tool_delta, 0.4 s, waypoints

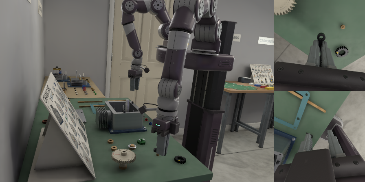R 9 295 1329, 1 100 0, 50 0 86, 40. L 118 363 675, 0 100 -1, 60 1 80, 8. Base. Camera 426, 2 23 97, 100 -8 0

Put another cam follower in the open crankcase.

R501500500500500500500 L587546469499500502492 B500500500
